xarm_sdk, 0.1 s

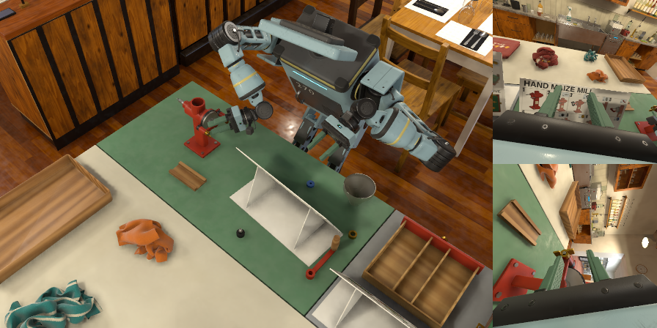R 559 -158 216, 80 -55 -25, 30 0 96, 44. L 504 280 363, 90 -17 -40, -18 -98 1, 49. Base. Camera 1407 795 1501, -48 -44 -76, -68 74 0
right.set_servo_cartesian([558.6, -158.3, 216.0, 104.4, 9.6, 58.0])
right.set_gripper_position(337)
left.set_servo_cartesian([504.2, 279.5, 363.4, 178.0, -66.7, -8.8])
left.set_gripper_position(376)
base.move(0.0, 0.0, 0.0)

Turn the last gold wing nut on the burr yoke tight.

right.set_servo_cartesian([560.0, -158.4, 215.0, 104.4, 9.6, 58.0])
left.set_servo_cartesian([504.1, 279.6, 363.2, 178.0, -66.7, -8.7])
base.move(0.2, 0.0, 0.0)
